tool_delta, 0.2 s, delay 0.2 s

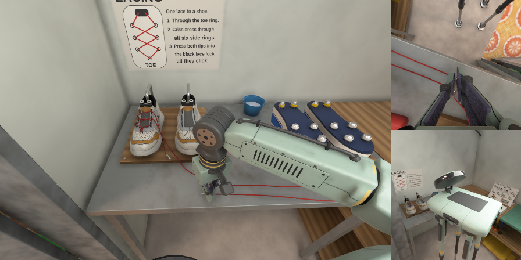R 43 475 264, 2 100 -1, -92 1 -39, 4. Base. Head -17 41. Camera 517, 0 66 75, 100 0 0

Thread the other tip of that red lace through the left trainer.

R438551501499499551496 B500500500
